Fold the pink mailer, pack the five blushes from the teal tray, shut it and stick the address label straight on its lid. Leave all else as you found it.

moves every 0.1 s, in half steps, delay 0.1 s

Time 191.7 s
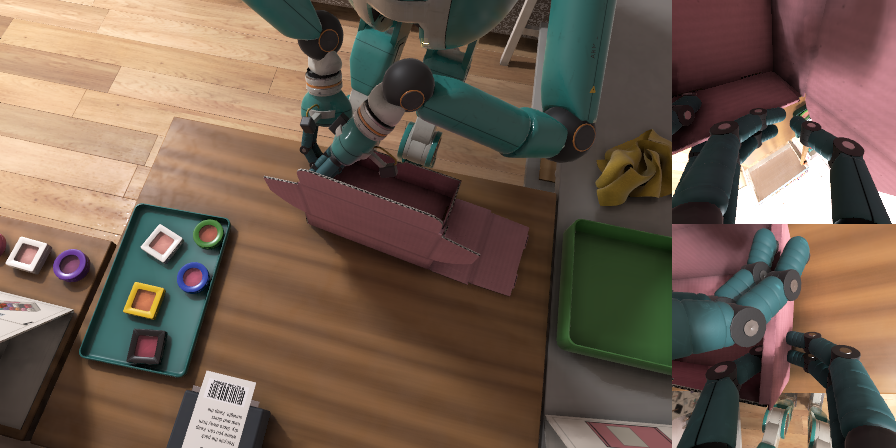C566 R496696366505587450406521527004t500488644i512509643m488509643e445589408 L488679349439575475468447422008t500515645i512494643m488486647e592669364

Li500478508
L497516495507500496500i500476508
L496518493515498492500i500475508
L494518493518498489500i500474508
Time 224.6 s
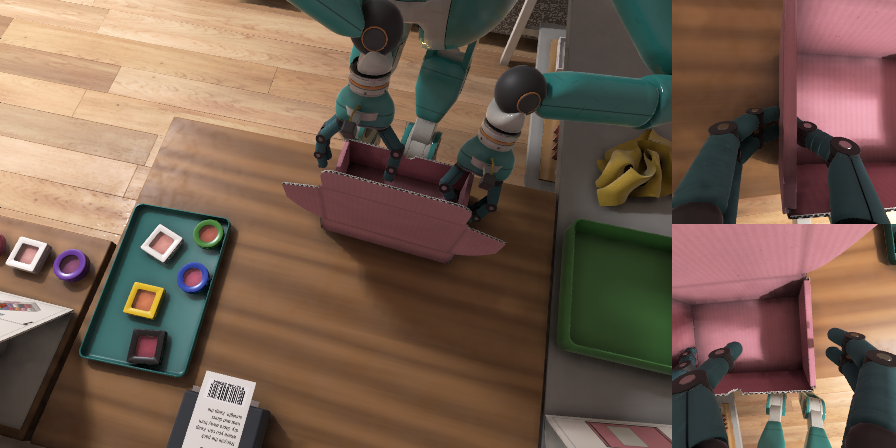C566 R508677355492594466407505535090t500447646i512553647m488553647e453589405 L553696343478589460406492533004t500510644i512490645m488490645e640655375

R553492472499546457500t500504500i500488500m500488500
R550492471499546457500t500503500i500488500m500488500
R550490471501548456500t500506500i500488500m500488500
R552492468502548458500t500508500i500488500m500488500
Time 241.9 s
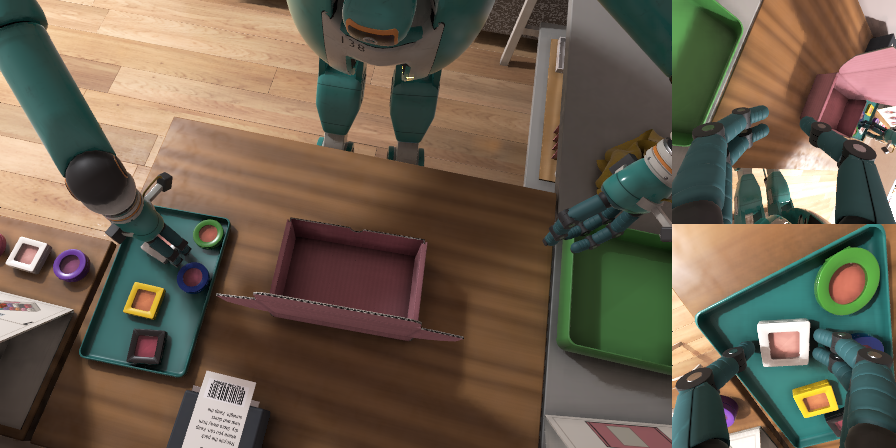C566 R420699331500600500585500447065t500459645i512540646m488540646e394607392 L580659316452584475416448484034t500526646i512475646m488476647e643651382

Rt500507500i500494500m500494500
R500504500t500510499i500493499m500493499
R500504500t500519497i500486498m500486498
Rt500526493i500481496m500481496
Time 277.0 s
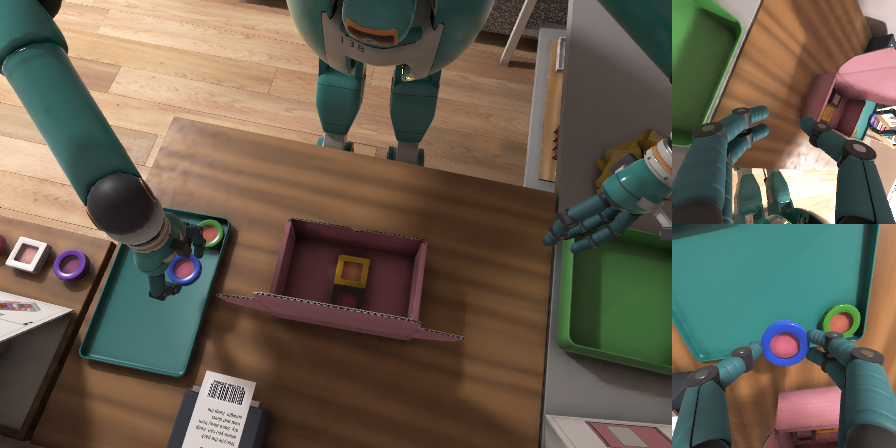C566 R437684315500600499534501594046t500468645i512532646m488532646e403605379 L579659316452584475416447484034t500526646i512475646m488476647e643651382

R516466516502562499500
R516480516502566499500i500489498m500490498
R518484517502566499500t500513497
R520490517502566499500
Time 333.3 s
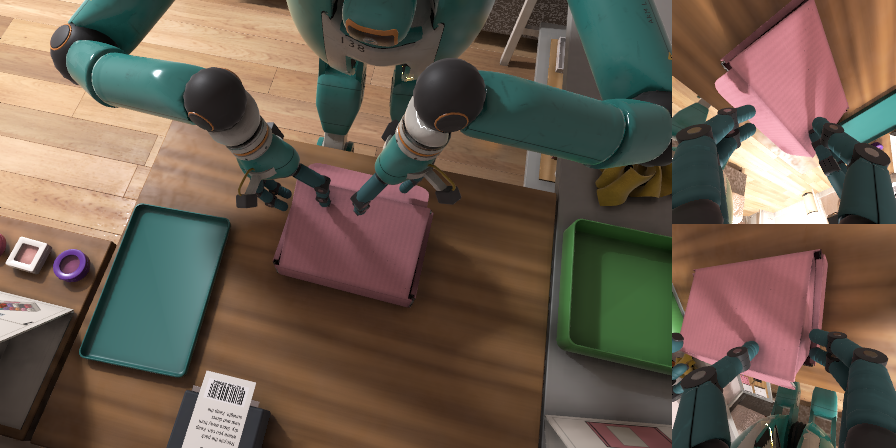C566 R485672337536593489410538524056t500463646i512536647m488536646e406642384 L515658334479598501428485432063t500541646i512461646m488460647e598628339

L480526517513434500500
L482524516513438500500
L489516510506460500500
L495506504502484499500
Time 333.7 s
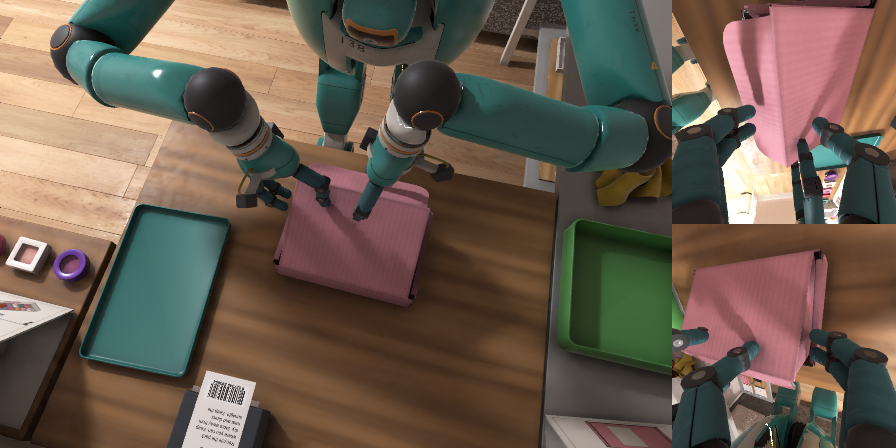C566 R485672337536593489410538524056t500463646i512536647m488536646e406642384 L511663337478598500468493406063t500541646i512461646m488460647e594632339

L500500500
hold
hold
hold
L502508499
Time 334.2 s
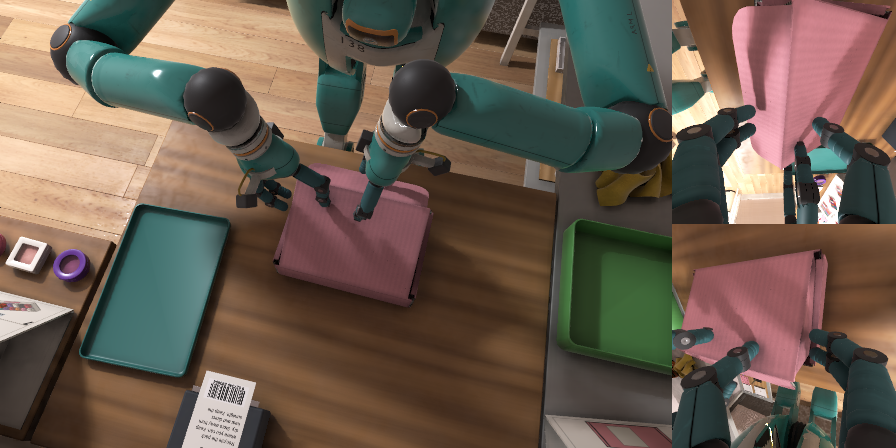C566 R485672337536593489410538524056t500463646i512536647m488536646e406642384 L510664338479598500474494404063t500541646i512461646m488460647e594633339

L503516501
L504518501
R498500494 L504516501
R492488469503500501500t500501500 L502510499
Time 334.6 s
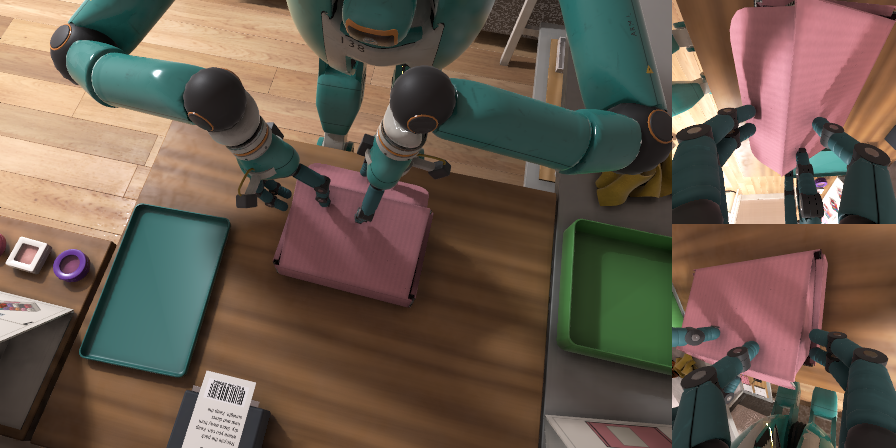C566 R485672337536593489410538524055t500463646i512536647m488536646e406642384 L511667338479598500474494404063t500541646i512461646m488460647e594634340

R484476438503498503500 L500504500
R490492409504492507500t500499500
R502520396510488511500
R518536400513488513500
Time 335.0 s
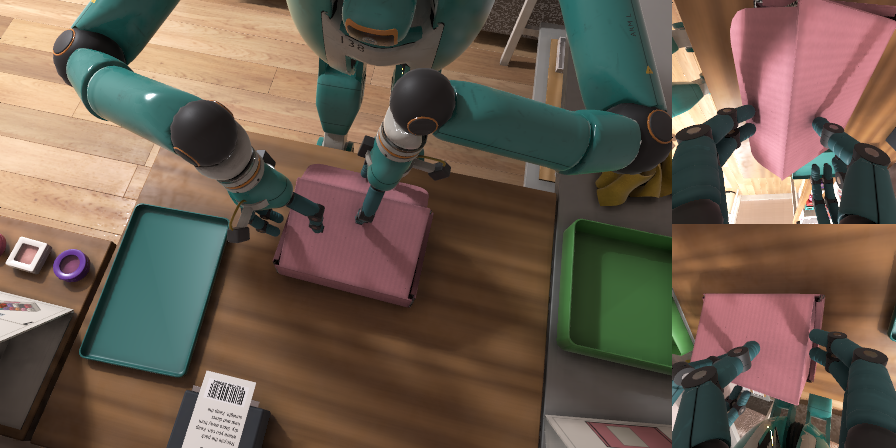C566 R483670323533594494408534522055t500464645i512536647m488536646e411638377 L511668338479598500474494404063t500541646i512461646m488460647e595635340

R532542410510488511500t500499500
R546550427507488510500 Li500500501
R553554443507488508500
R548558466504492505500
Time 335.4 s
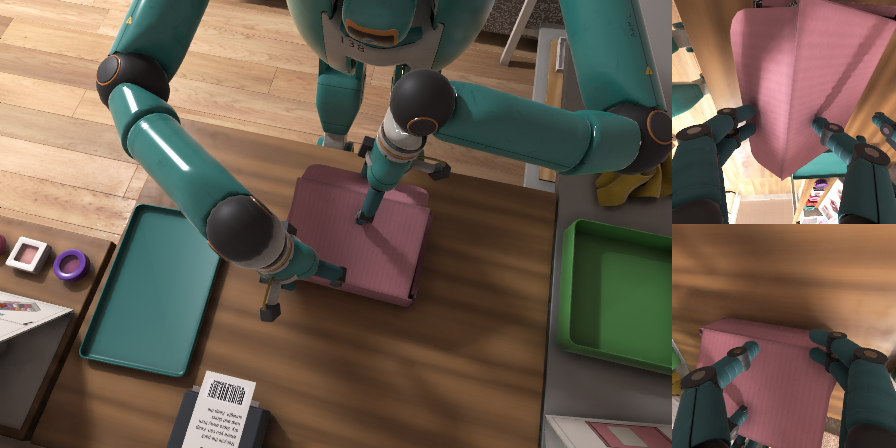C566 R490680305526596505404525515056t500463645i512536647m488536646e430635363 L511668338479598500474494404064t500541646i512460647m488460647e595635340

R538558488501496504500
R525546507
R516528516 L500500500498500501500
R506514511 L499506498492500502500
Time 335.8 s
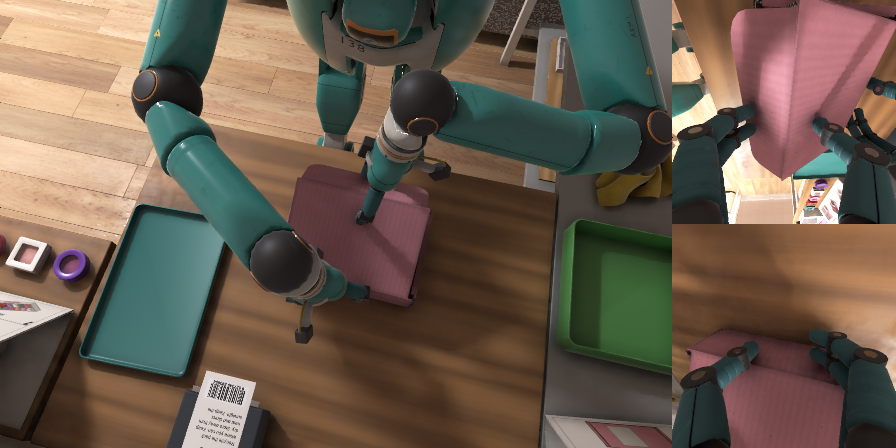C566 R497690304523597508403522513056t500463645i512536647m488536646e441637360 L511668338479598500474494404064t500541646i512460647m488460647e595635340

L499510498485500505500
L499514498481500506500i500501499
L499514496481500506500
L498516494485500505500i500501499
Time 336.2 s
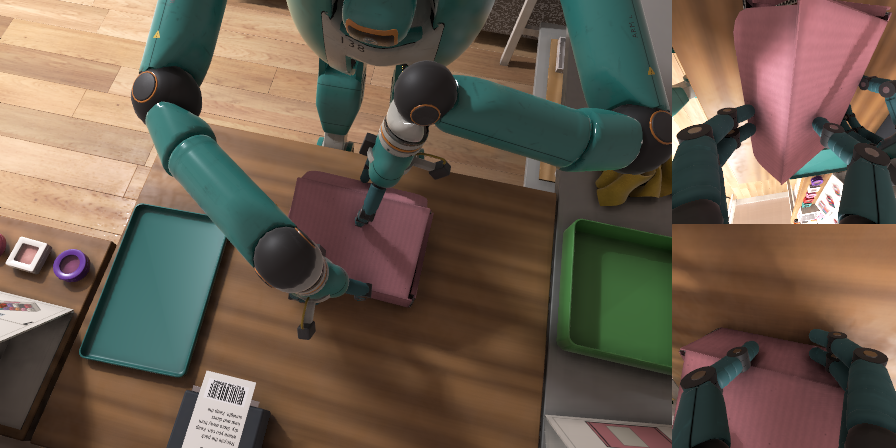C566 R498692305523597507403522513056t500463645i512536647m488536646e441639361 L511670337476596489475483405064t500541646i512460647m488460647e597636341

L497516490487500504500
R500500500 L496516489488500502500i500501500
L498516488490500501500
L498518492496500501500
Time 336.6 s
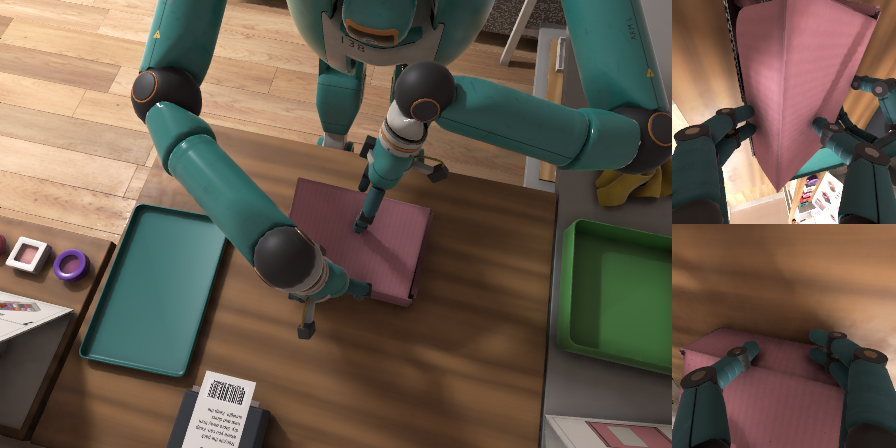C566 R498692305523597507403522513056t500463645i512536647m488536646e441639361 L510673335474594480475473407064t500541646i512460646m488460647e598638342

L500520494i500502501
L498514494502500499500
L499506496
hold
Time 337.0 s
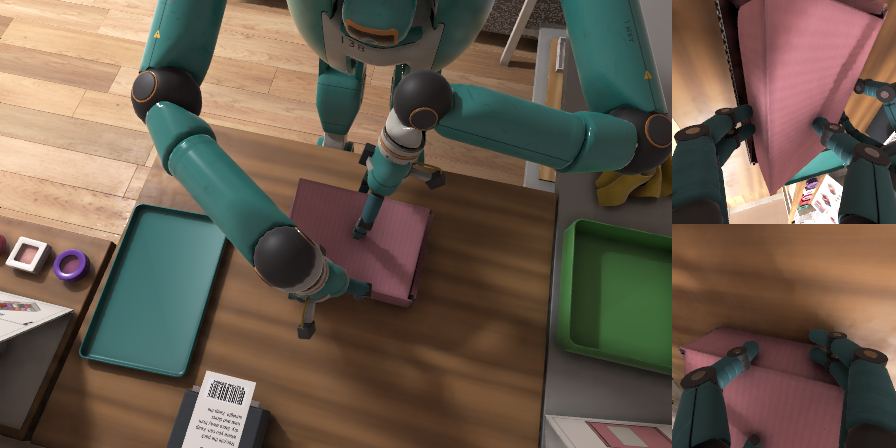C566 R498692305523597507403522513056t500463645i512536647m488536646e440639361 L510676334473594480475473407065t500541646i512458647m488460647e599639342

Lt500499500i500504501
Li500505500m500501500
L499506498508500499500
L500508500516500497500
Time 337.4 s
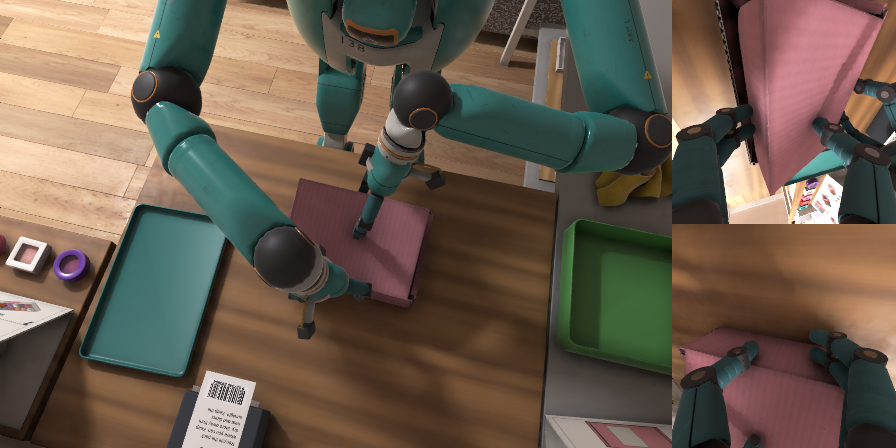C566 R498692305523597507403522513056t500463645i512536647m488536646e440639361 L510676334474594480475474407065t500541646i512459647m488460647e598639342

L502510506517500494500i500505500
L504510513517500494500
L506510517517502494500i500506499
L505510522517502494500i500503500
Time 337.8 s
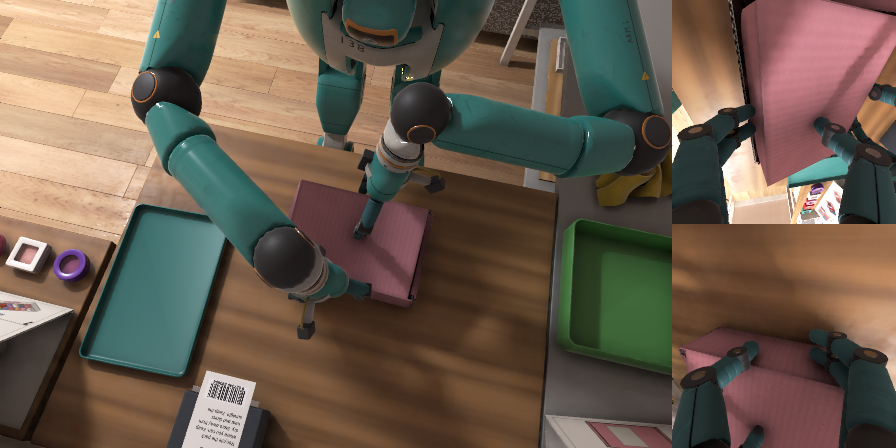C566 R498692305523597507403522513056t500463645i512536647m488536646e441639361 L511677336476597491475485404065t500543646i512462647m488460647e597640342

L505512523518500496500t500493499i500501499m500504499
L505512523518500496500t500496500i500497500m500500499
L504514520515500495500m500499500
L503514516513500496500
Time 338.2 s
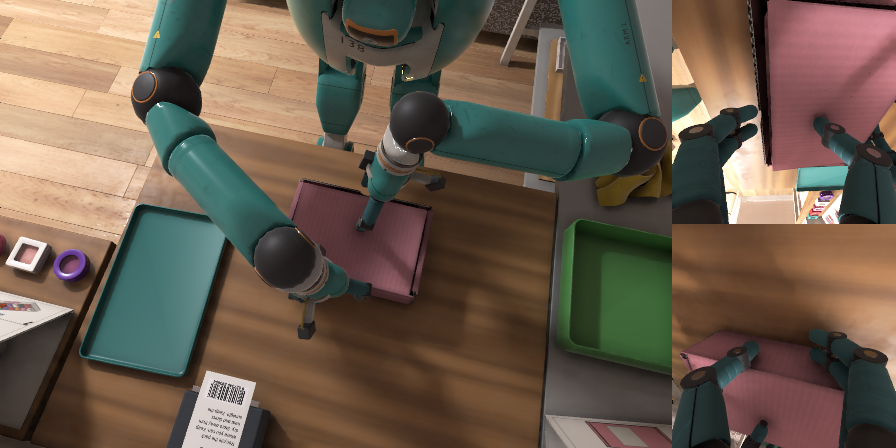C566 R498692305523597507403522513056t500463645i512536647m488536646e441639361 L512679340479598502474496403063t500542645i512463646m488462646e597641343

L502512512t500497500
Lt500497500i500499500
L501502504t500497500
Lt500496500
hold
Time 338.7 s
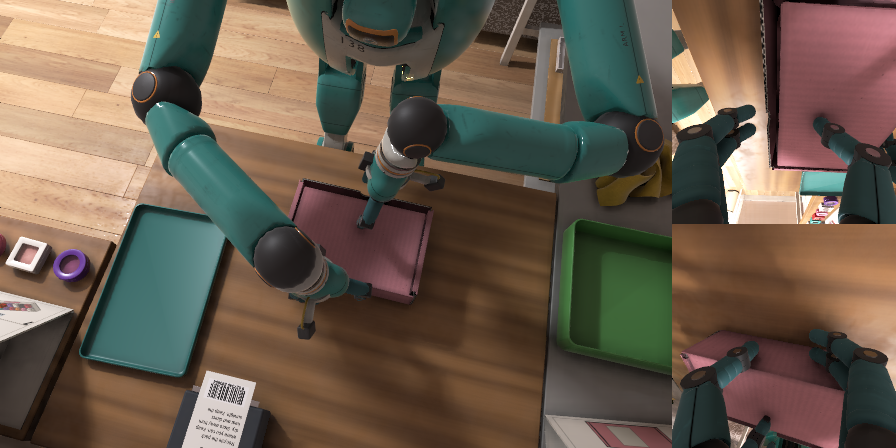C566 R498692305523597507403522513056t500463645i512536647m488536646e441639361 L512681342480598506474501403064t500541646i512461647m488460647e597642343

L501506502
L501510502
hold
hold
R496468493t500504500i500496500m500496500 L504474499504500499500t500494500i500504500m500504500
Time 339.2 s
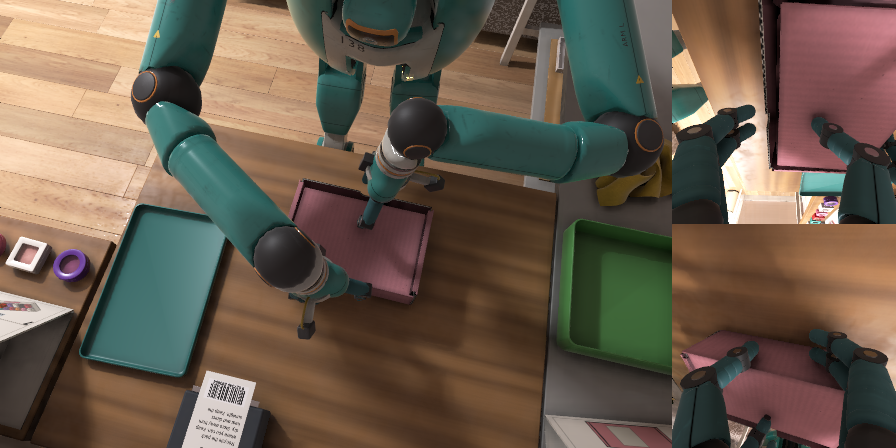C566 R498691305523597507403522513056t500463645i512536647m488536646e440639361 L512681342480598506474500403062t500539645i512461647m488460647e597642343

R490438489t500512500i500488500m500488500e498474492 L509444489506502500500t500488500i500512500m500512500
R481426485496512499500t500512500i500488500m500488500 L521440466508502504500t500488500i500512500m500512500
R470440486492526501500t500510500i500489500m500489500 L535462447510502505500t500488500i500512500m500512500
R460452486484540501500t500506498i500495499m500496499 L544472433510502505500t500488500i500512500m500512500
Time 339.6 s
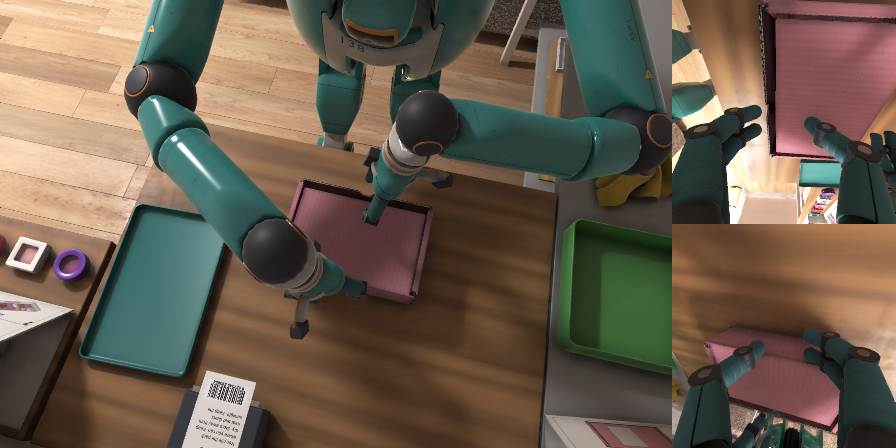C566 R496681303524597505404523516038t500472646i512527647m488528646e439634360 L514673339479597509473503404043t500529646i512470647m488469647e598638342

R454466487479550500500t500503500i500497500m500498500 L543476432511502507500t500489500i500512500m500512500
R451478491479554500500t500505499i500496499m500496499 L543478432509502508500t500495500i500507500m500507500
R453478490479554500500t500511497i500491498m500491498 L543478432508502506500t500496500i500505500m500506500
R453478490480554502500t500501500i500499500m500499500 L543476432510502505500t500498499i500502499m500502499
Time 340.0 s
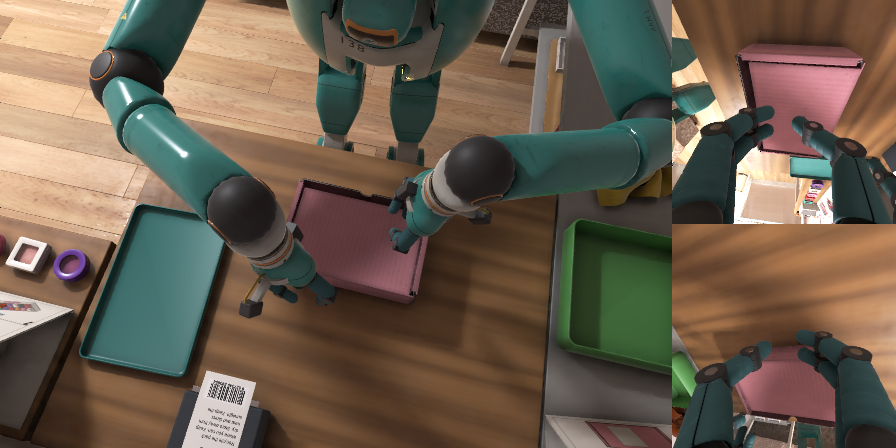C566 R486673299521596484414526544026t500479645i512521646m488522646e427633364 L523667324474595517472509405018t500517646i512482647m488482647e605634342

R452478488480556502500t500496501i500503501m500502501e469506522 L543478432510502505500t500493497i500505498m500505498
R452480488479556500500 L543478432508502506500t500498499i500502499m500502499
R456480489479552500500 L541480437508502506500t500496499i500504499m500504499
R473488494488532502500 L525488460506500504500t500493498i500506499m500506499
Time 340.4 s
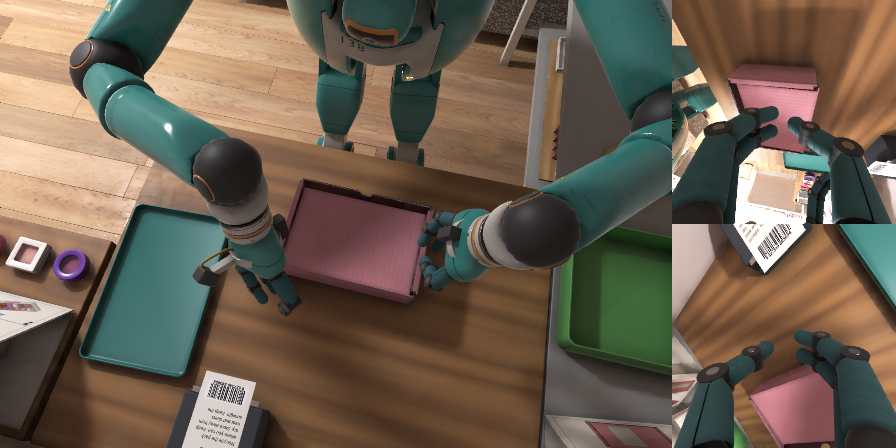C566 R476668296509592462438535570024t500479645i512520646m488521646e419634369 L533662310470592524469515406009t500512644i512486645m488486645e606629342

L510496486t500493497i500506498m500506498
Lt500505502i500497501m500497501
R502500499500500500500 Li500495502m500495502
hold
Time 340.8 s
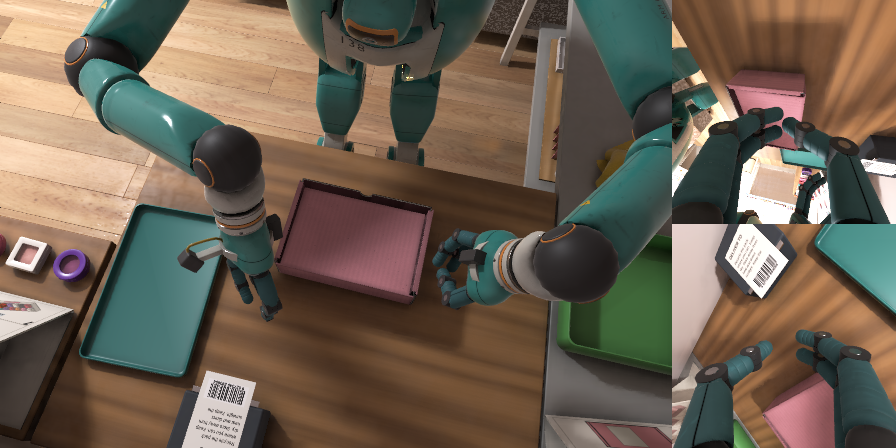C566 R472666295503590456448539576025t500478645i512521646m488521646e418634370 L536660305468591526469516406000t500508642i512491644m488491644e605628341

R500502500
L499502498
hold
hold
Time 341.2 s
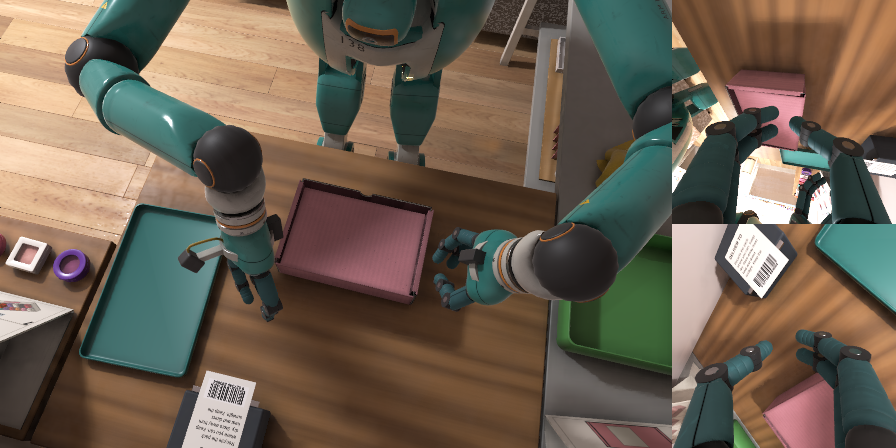C566 R472666295503590456448539576025t500478645i512521646m488521646e418634370 L536660305468591526469516406011t500515645i512486646m488486646e605628341

hold
B496500500
B484500500
B467500500
B454500500
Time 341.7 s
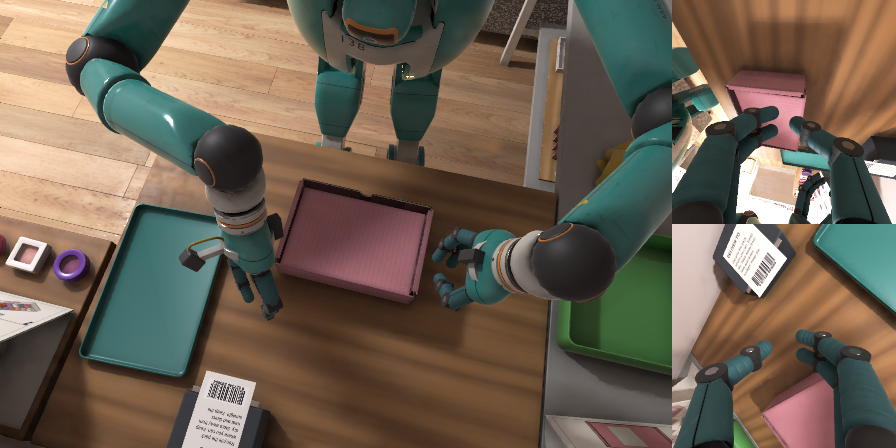C566 R472667297503590456448538576025t500478645i512521646m488521646e418634373 L536661306468591527469517406012t500515645i512486646m488486646e606628344

B449500500
B453500500
B464500500
B481500500
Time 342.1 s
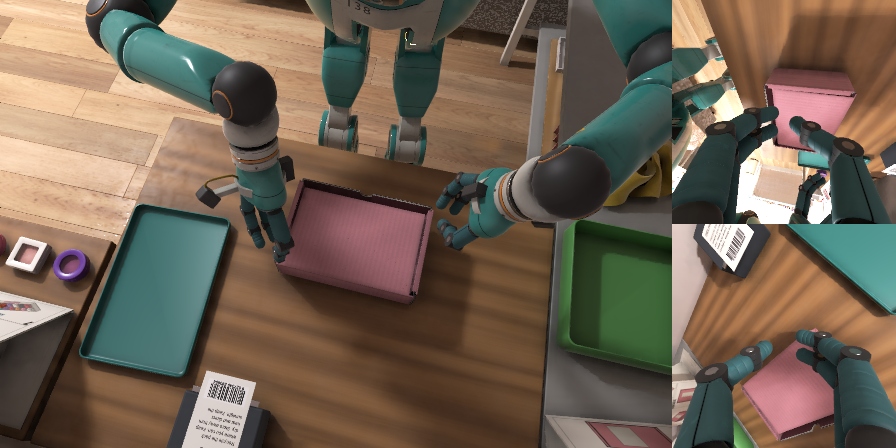C566 R476666319503590456448539576025t500478645i512521646m488521646e422634393 L539660328468591526469516406012t500515645i512486646m488486646e609628364

hold
hold
hold
hold
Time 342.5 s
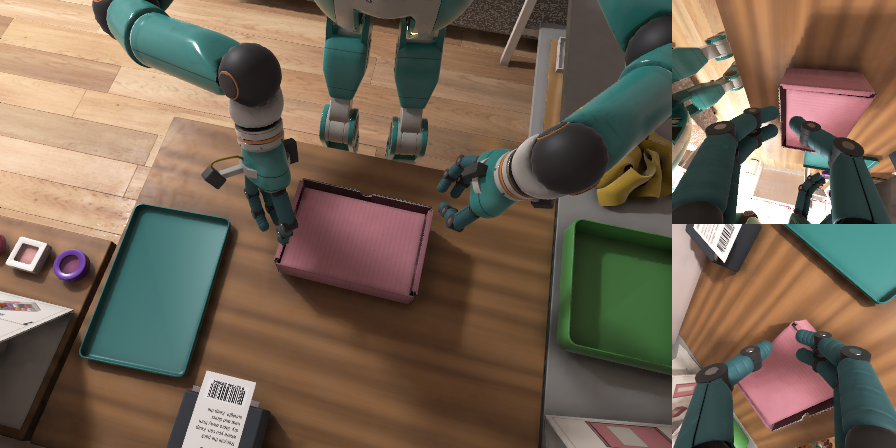C566 R476667322503590456448539576025t500478645i512521646m488521646e422634397 L540660332468591526469516406012t500515645i512486646m488486646e609628368

hold
hold
hold
hold
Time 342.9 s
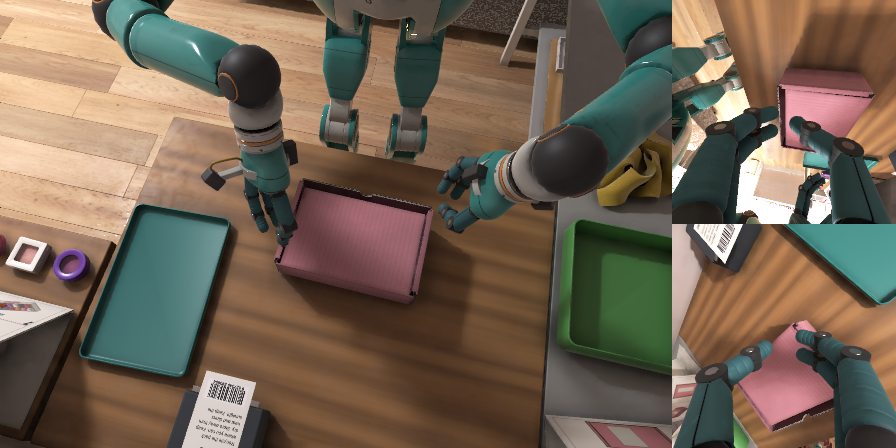C566 R476666322503590456448539576025t500478645i512521646m488521646e422634397 L540660332468591526469516406012t500515645i512486646m488486646e609628368

hold
R496500495497502499500 L499500498
R482508464482518491500 L492506488
R465518431468536485500 L486510477499500498500
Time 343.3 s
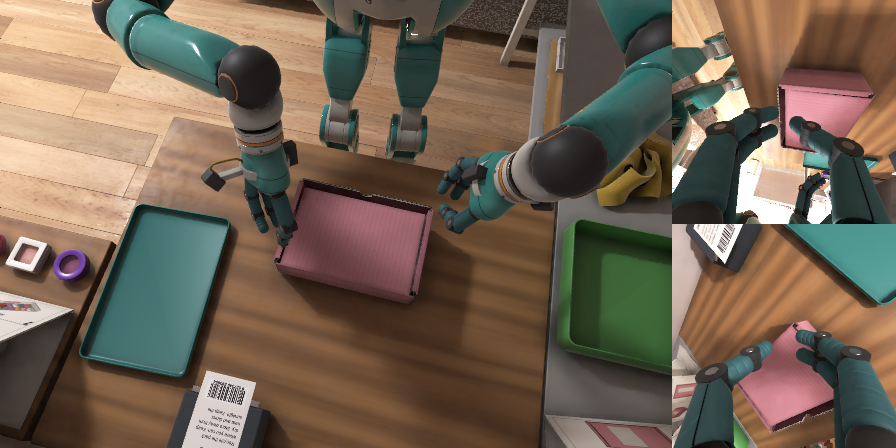C566 R476666322503589455448540576025t500478645i512521646m488521646e422635397 L540660332468591526469516406012t500515645i512486646m488486646e609628368

R459522417460544481500 L483512472499500496500
R458520415458544480500 L483510472
R458520415458544480500 L483512472499500498500
R460520416460542479500 L485510471499500498500
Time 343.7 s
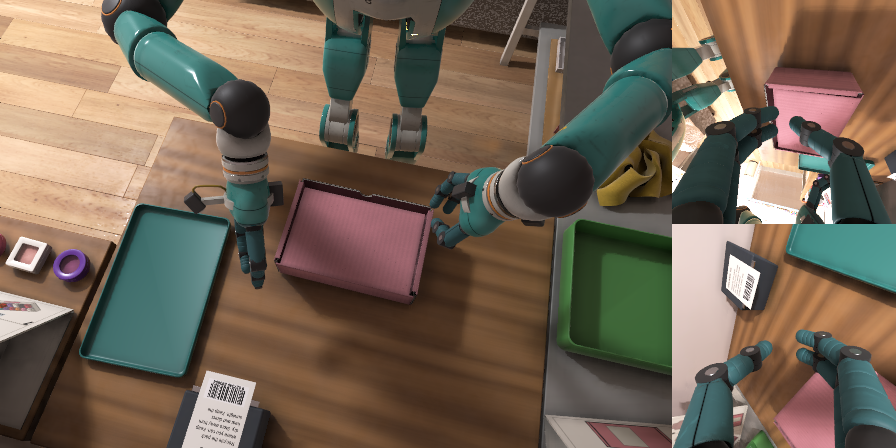C566 R468670305497575434476564573026t500478645i512521646m488521646e423642400 L537663326470592526469516406012t500515645i512486646m488486646e603627366

R467516431465534484500 L486508477
R477512449473528488500e518504490 L491508484499500498500
R486510456478524490500e501454477 L492506488
R485508459479520492500e493420466 L492504488497500499500
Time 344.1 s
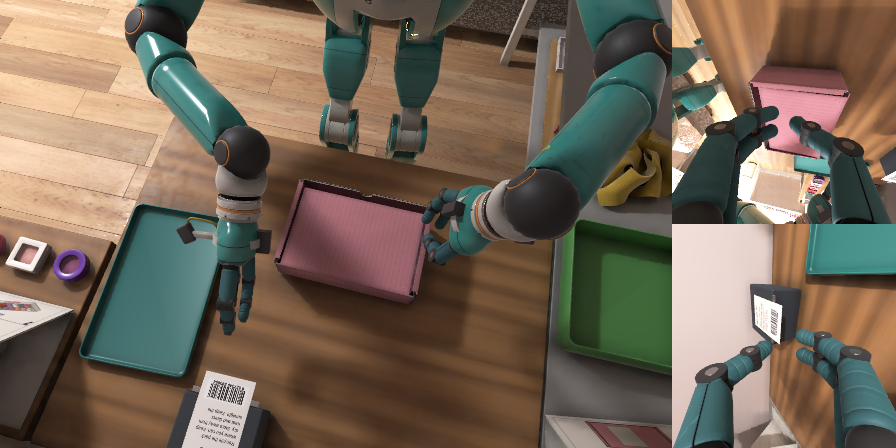C566 R461674290486558420503581558026t500478645i512521646m488521646e428648399 L534665321471592526470517406012t500515645i512486646m488486646e596625364

R483504474486514494500e495438477 L495504491497500499500
R491504490 L499504496
hold
hold
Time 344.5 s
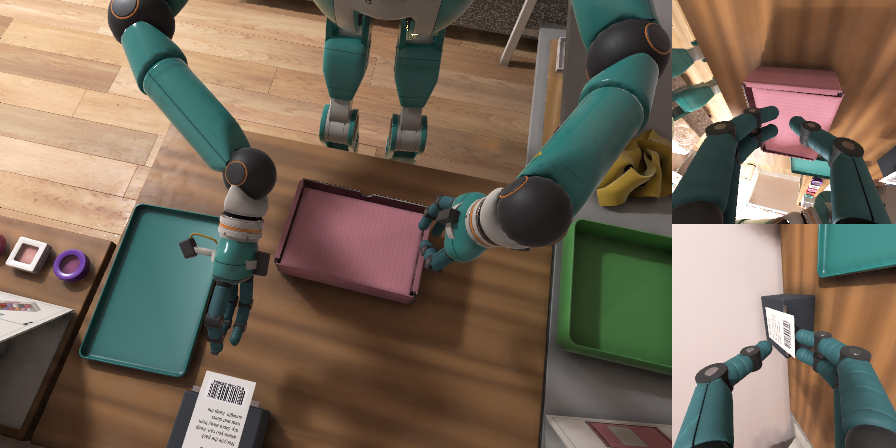C566 R458675284480550416511587548026t500478645i512521646m488521646e427636395 L533665319472593525470516406012t500515645i512486646m488486646e594625364

hold
hold
R494522483e512500492
R489542466e529502485
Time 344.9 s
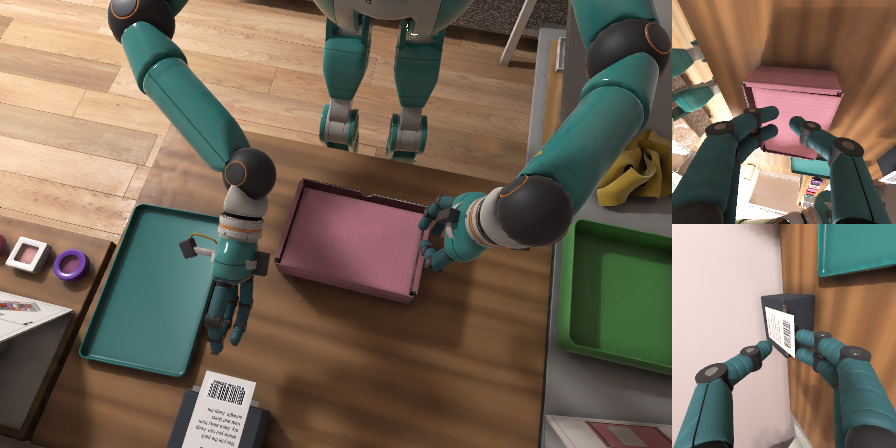C566 R458675284480550416511587548026t500478645i512521646m488521646e427636395 L533665319472593525470516406012t500515645i512486646m488486646e594625364

R487542460e536504482
R490530461
R491522465
R493512471
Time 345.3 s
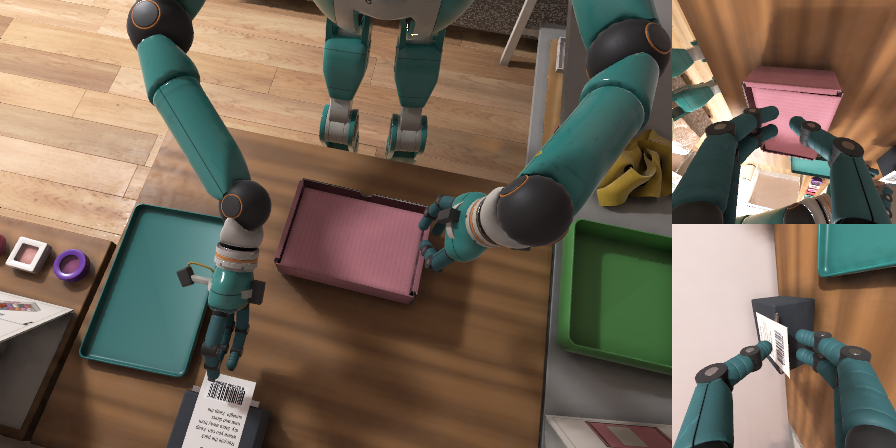C566 R455683276480550416511587549026t500478645i512521646m488521646e435637391 L533665319472593525470516406012t500515645i512486646m488486646e594624364

R494504481
hold
hold
hold
Rt500503500i500496500m500497500
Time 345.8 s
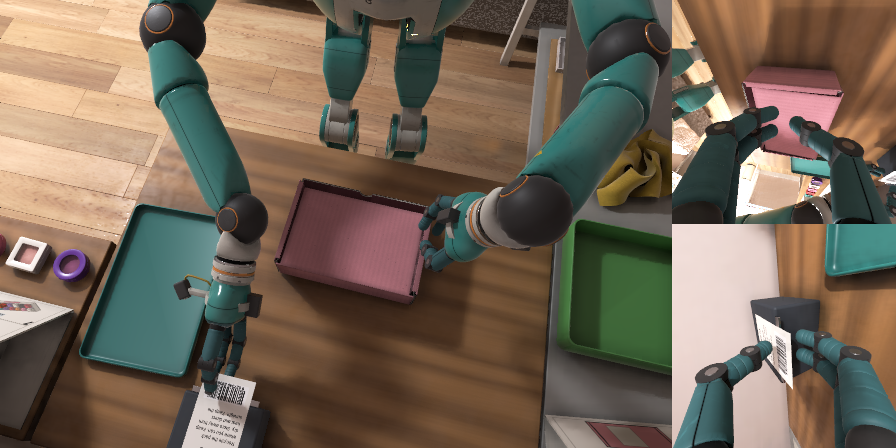C566 R455684272480550416511587549026t500478645i512521646m488521646e439637389 L533665319472593525470516406012t500515645i512486646m488486646e594625364

Ri500495500m500496500
Rt500504500m500496500
Rt500504500i500495500m500496500
Ri500495500m500496500
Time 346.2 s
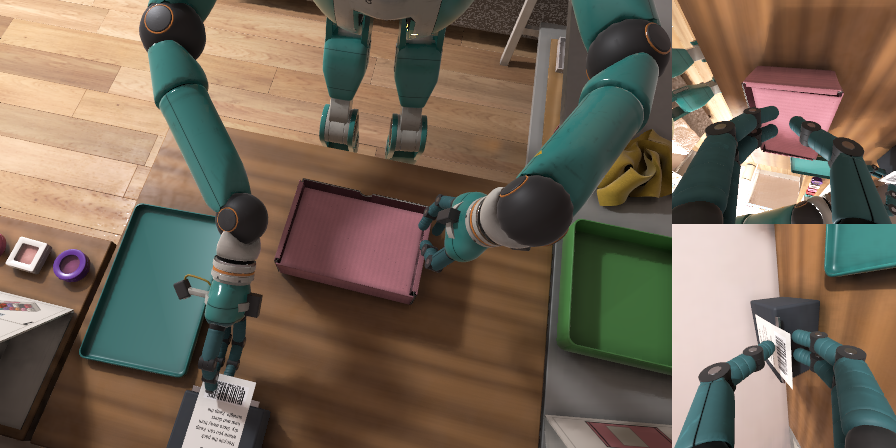C566 R454684272480550416511587549018t500482645i512516646m488517646e439637389 L533665319472593525470516406012t500515645i512486646m488486646e594625364

Rt500503500i500495500m500496500
Rt500504500i500495500m500496500
Rt500504501i500495500m500496500
Rt500504501i500495500m500496500
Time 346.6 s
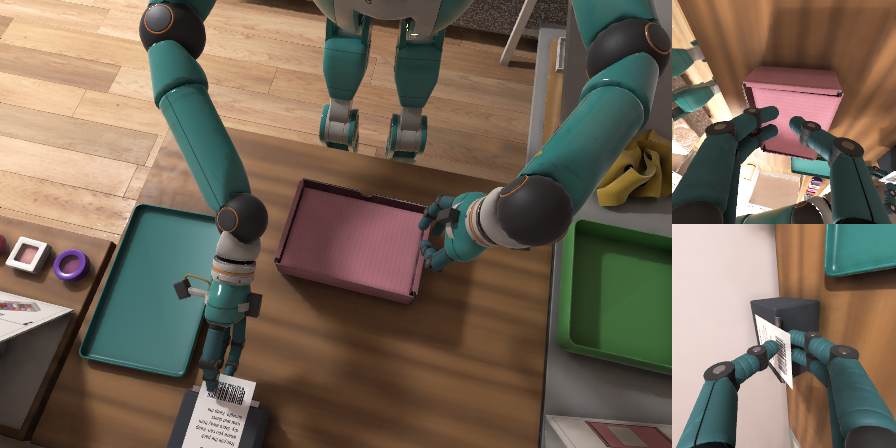C566 R454684272480550416511587549008t500486645i512511647m488513646e439637389 L533665319472593525470516406012t500515645i512486646m488486646e594625364

Rt500504500i500495500m500496500
Rt500505500i500496500m500496500
Rt500505500i500497500m500495500
Rt500500499m500495500
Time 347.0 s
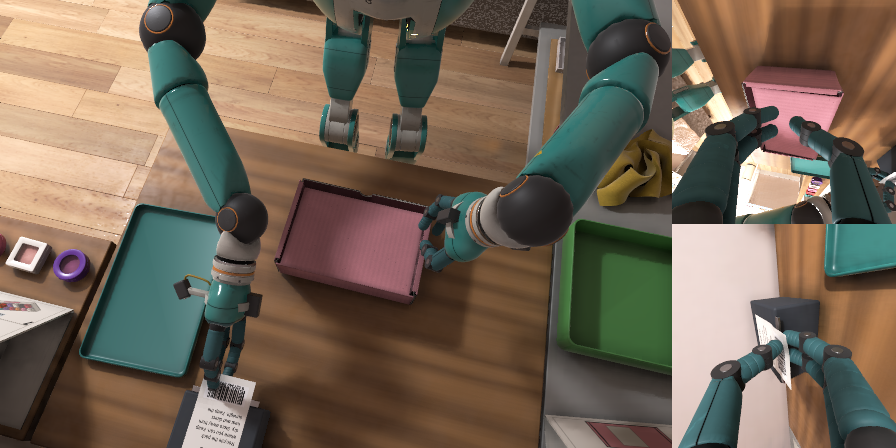C566 R454684272480550416511587549000t500491646i512506647m488509647e439637389 L533665319472593525470516406012t500515645i512486646m488486646e594625364

Rt500505498i500495498m500497499
Rt500514493i500489494m500492495
Rt500522488i500484491m500487492
Rt500523487i500483491m500485492
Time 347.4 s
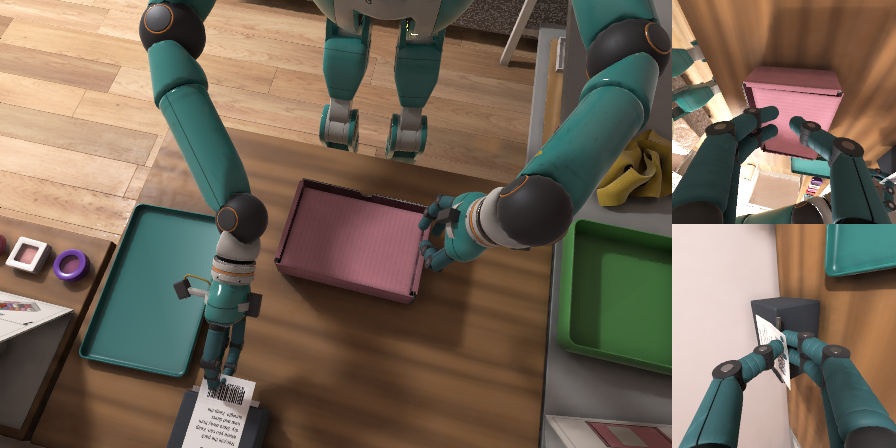C566 R454684272480550416511587548000t500492645i512504646m488507646e439637389 L533665319472593525470516406012t500515645i512486646m488486646e594625364

R501500504
R504494513t500521488
R506486525m500485492
R510476539
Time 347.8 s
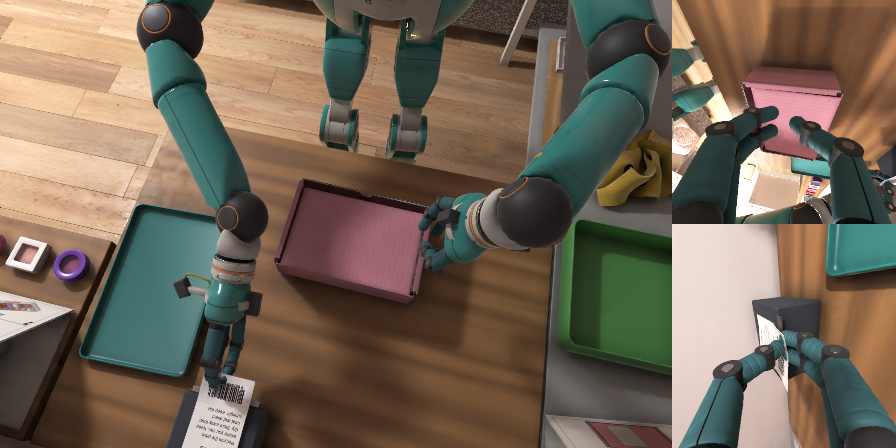C566 R455683273480550416511587549000t500493644i512503646m488506646e439637389 L533665319472593525470516406012t500515645i512486646m488486646e594625364

R510468545
R513460555
R514456563
R518454568
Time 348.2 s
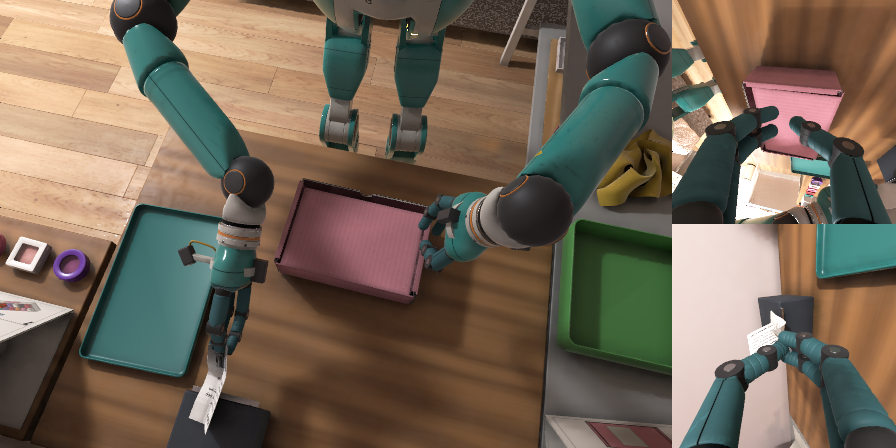C566 R458676285480550416511587548000t500497643i512502645m488503644e429636394 L533665319472593525470516406012t500515645i512486646m488486646e594625364

R522456569t500516490i500485492m500488494e460478519
R534464567
R549474566
R561484565e504488494
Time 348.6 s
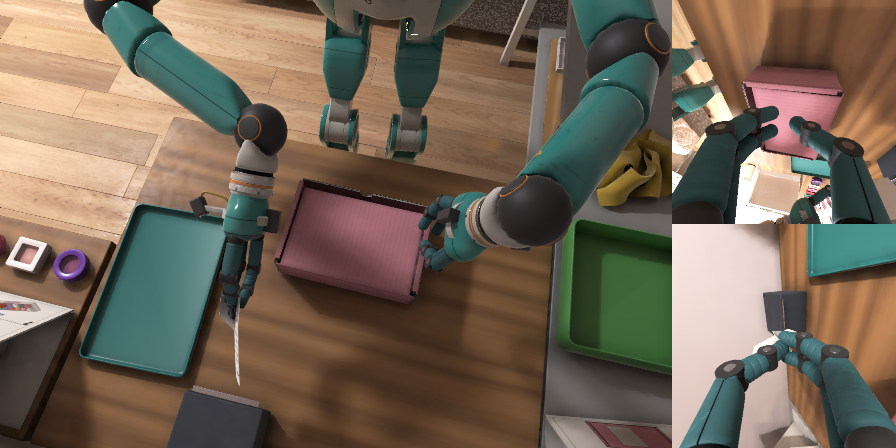C566 R464667299480550415511587548000t500497643i512502645m488503644e420632398 L533665320472593525470516406012t500515645i512486646m488486646e594625364

R568490562e515478482
R572492561500502500500e526480477
R573498563e532488475
R570494562503502501500e538492473
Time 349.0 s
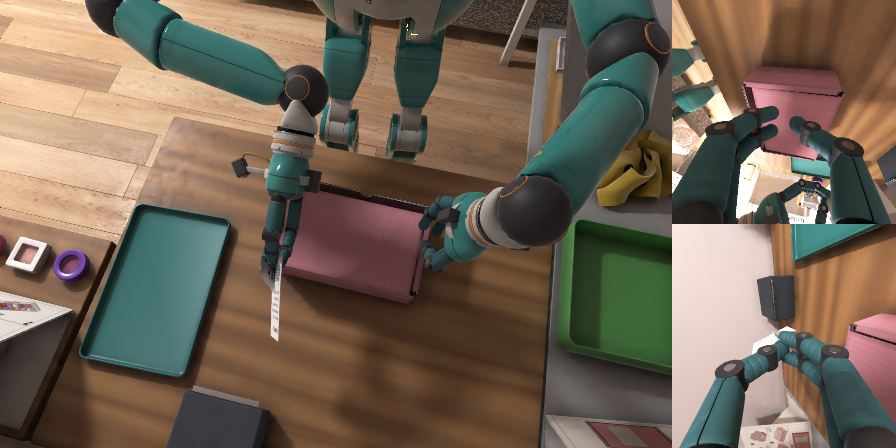C566 R478665313480549415512587548000t500497643i512502645m488503644e422630396 L533665319472593525470516406012t500515645i512486646m488486646e594625364

R570496562e542494474
R572494561e548478468
R572492561500502500500e557456463
R570496562t500513493i500486493m500490496e567446462
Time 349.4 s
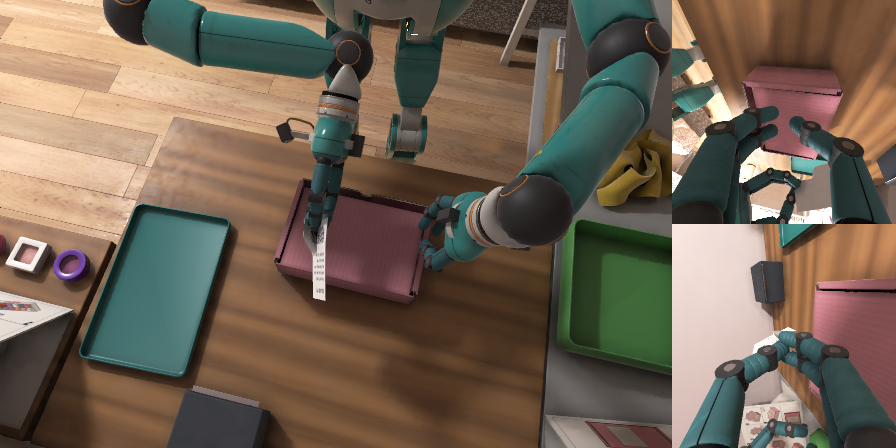C566 R493664326479550416512587548000t500497643i512502645m488503644e431627390 L533665319472593525470516406012t500515645i512486646m488486646e594624364

R565492557t500511495i500487494m500492497e569444467
R539498536t500513493i500486492m500491495e546466481
R514500512t500516491i500484491m500489494
hold
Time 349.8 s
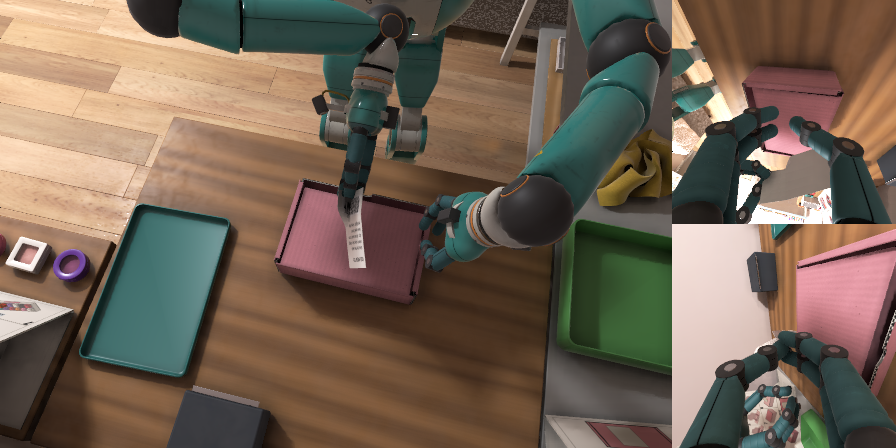C566 R504663336478550416512587548000t500497643i512502645m488503644e444617383 L533665320472593525470516406012t500515645i512486646m488486646e594625364

Rm500488494
R500500500t500514492i500485492m500490495
Rt500510495i500488494m500493497
R500500500501500502500 L497498499498504501500t500505500i500495500m500495500
